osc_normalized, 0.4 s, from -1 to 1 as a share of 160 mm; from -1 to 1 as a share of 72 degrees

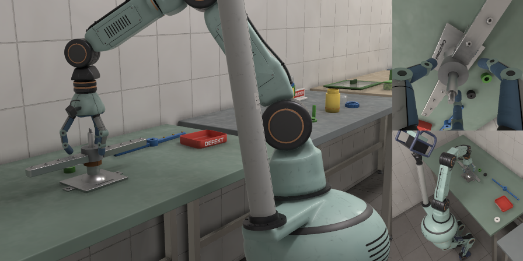R 415 249 96, 0 0 -100, 100 1 0, 85, tips 0 -50 146, 44 25 146, -44 25 147. Base. Camera -616 960 415, 65 -72 -22, -74 -67 -2

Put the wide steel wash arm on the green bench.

[0.001, 0.002, -0.038, 0.000, 0.000, 0.000, -0.21, 0.000, 0.000, 0.000, 0.000, 0.000, 0.000, 0.000, 0.000, 0.000, 0.000, 0.000, 0.000]
